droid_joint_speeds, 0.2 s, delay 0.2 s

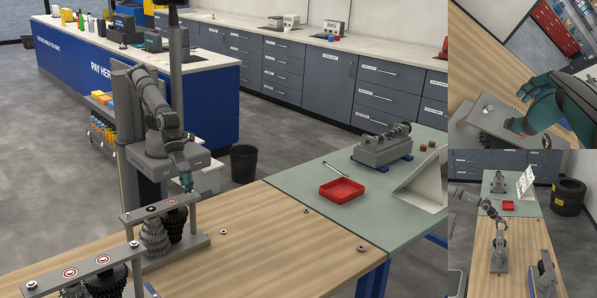R joints 64 29 52 93 -31 33 10, 553 -176 1048, 0 0 -100, 98 -22 0, 38, tips 13 14 105, 20 65 105, 5 65 105. Torso joints 574. Base. Camera 1612 -790 1733, -74 53 -41, 59 81 0

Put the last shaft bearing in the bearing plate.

[-0.68, -0.01, -0.28, 0.16, -0.34, -0.18, 0.57, 0.43, 0.000, 0.000, 0.000, 0.000, 0.000, 0.000, 0.000, 0.000, 0.000, 0.000, 0.000, 0.000, 0.00]
